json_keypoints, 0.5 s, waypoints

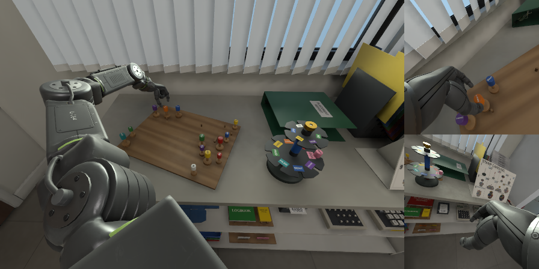R 423 -298 203, -7 26 -96, 97 25 0, 26, tips 13 13 104, 13 66 106, 5 37 62, -8 34 56, -18 33 50. L 413 694 99, 10 -24 -97, -92 -39 0, 26, tips 13 -13 104, 13 -66 105, 5 -37 62, -9 -33 56, -18 -33 50. Base. Head 49 45. Camera 105 63 554, 46 54 -70, 76 -65 0
{"right": {"points": [430.9, -328.8, 319.2, 400.9, -304.0, 203.4, 445.3, -292.3, 203.5], "thumb": [12.7, 12.7, 104.4], "index": [13.0, 65.8, 105.6], "middle": [5.3, 36.6, 62.4], "ring": [-8.2, 33.7, 55.6], "little": [-17.8, 32.8, 49.9]}, "left": {"points": [401.1, 722.7, 214.4, 391.7, 685.0, 98.6, 434.0, 703.0, 98.4], "thumb": [12.5, -12.6, 104.5], "index": [12.8, -65.6, 105.2], "middle": [4.8, -36.7, 62.0], "ring": [-8.9, -33.4, 55.6], "little": [-18.2, -33.2, 50.2]}, "base": [0.0, 0.0, 0.000], "head": [0.857, 0.780]}

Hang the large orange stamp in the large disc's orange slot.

{"right": {"points": [430.8, -329.2, 319.2, 400.8, -304.3, 203.4, 444.7, -292.7, 203.5], "middle": [5.3, 36.6, 61.9], "ring": [-8.2, 33.6, 55.5], "little": [-17.5, 32.9, 49.7]}, "left": {"points": [401.8, 723.3, 187.2, 395.7, 687.0, 71.4, 431.4, 702.2, 71.2], "thumb": [12.6, -17.6, 104.5], "index": [12.8, -60.6, 105.2], "middle": [4.8, -36.8, 62.0], "ring": [-9.0, -33.5, 55.8], "little": [-17.9, -33.4, 49.9]}, "base": [-0.1, 0.0, 0.000], "head": [0.855, 0.780]}
